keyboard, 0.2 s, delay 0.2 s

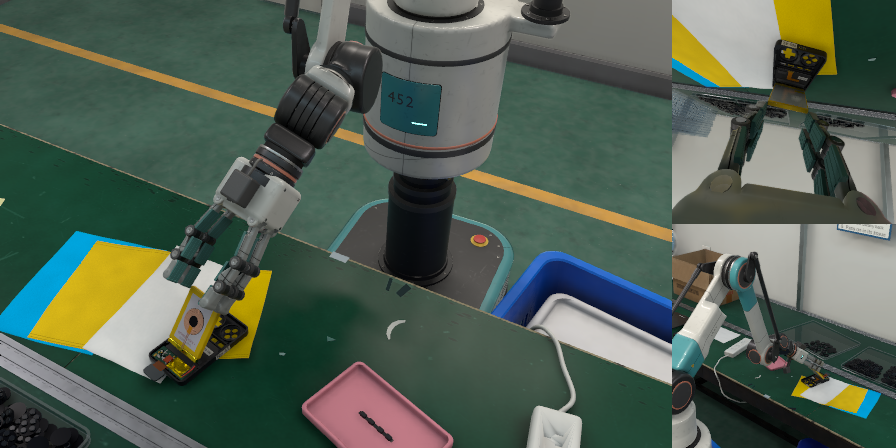R -170 608 585, -54 60 -59, 74 0 -67, 57. Camera 711, 0 66 75, 100 1 0

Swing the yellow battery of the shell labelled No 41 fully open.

> r1 x1
